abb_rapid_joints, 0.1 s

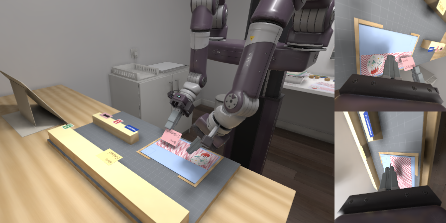R joints -21 33 82 68 18 -51 -90, 444 -99 79, 74 3 -67, -67 -5 -74, 0. L joints -4 60 31 70 -106 -33 -61, 491 43 72, 8 -54 -84, 5 -84 54, 0. Torso joints 845. Base. Camera 923 337 438, -66 -62 -42, -69 72 2
T_ROB_R: MoveAbsJ [-21.1,33.0,82.2,68.4,18.0,-51.2,-89.6], vmax, fine, tool0;
T_ROB_R: g_MoveTo 0.0;
T_ROB_L: MoveAbsJ [-3.7,60.4,31.2,70.4,-105.7,-33.4,-61.2], vmax, fine, tool0;
T_ROB_L: g_MoveTo 0.0;
Set_torso [844.8];
Set_base [0.0,0.0,0.0];

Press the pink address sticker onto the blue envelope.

T_ROB_R: MoveAbsJ [-21.9,38.1,82.0,64.4,18.0,-52.7,-88.5], vmax, fine, tool0;
T_ROB_L: MoveAbsJ [-7.7,62.1,30.4,68.7,-103.8,-32.4,-59.0], vmax, fine, tool0;
Set_base [0.0,0.1,0.0];
